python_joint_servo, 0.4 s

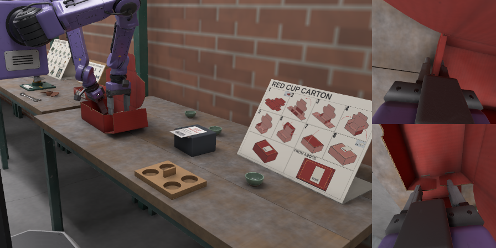R joints 114 24 38 112 -65 -52 -3, 415 -126 89, -2 0 -100, 100 -1 -2, 64. L joints 113 -4 20 109 -119 -35 141, 465 120 26, 40 5 -91, -2 -100 -7, 21. Torso joints 807. Base. Camera -324 -1426 509, 62 72 -31, 76 -65 2
right.servo_j([1.985, 0.416, 0.665, 1.950, -1.130, -0.915, -0.058])
right.gripper.move(0.064)
left.servo_j([1.974, -0.063, 0.355, 1.904, -2.073, -0.604, 2.465])
left.gripper.move(0.021)
torso.move(0.807)
base.move(0.000, 0.000, 0.000)

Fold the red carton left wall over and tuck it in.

right.servo_j([1.969, 0.410, 0.665, 1.933, -1.129, -0.913, -0.066])
right.gripper.move(0.065)
left.servo_j([1.939, -0.091, 0.338, 1.866, -2.046, -0.629, 2.472])
left.gripper.move(0.026)
torso.move(0.806)
